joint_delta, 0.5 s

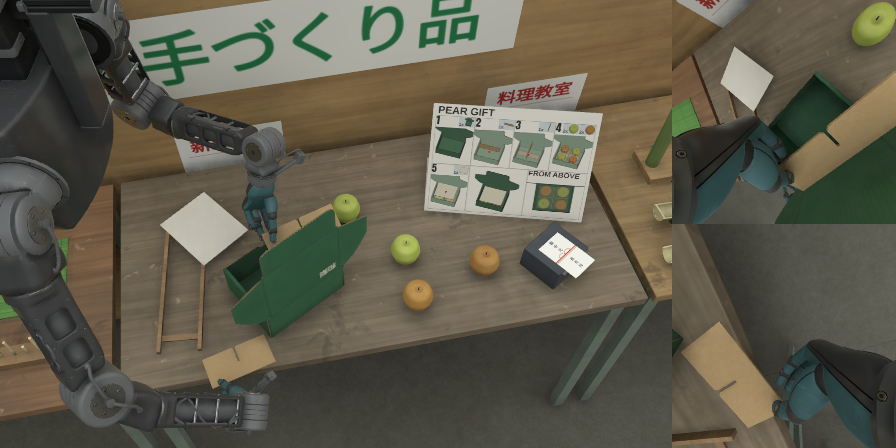R joints 11 29 -51 54 73 -64 44, 239 -205 803, -68 65 -34, 26 -22 -94, 20, tips 15 30 124, 24 64 125, 6 65 125, -10 40 66. L joints -7 16 -24 113 36 -95 155, 347 66 1034, 24 -78 -58, 54 -40 75, 0, tips 15 -37 124, 24 -50 125, 6 -52 124, -10 -43 55. Torso joints 646. Base. Camera 581 -815 2349, -5 57 -82, 100 4 -4

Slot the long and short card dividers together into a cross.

R482504495531488511526498t500502500i500497500m500497500r499500500 Lt501489496i499505498m500502499r500500500 B500500500
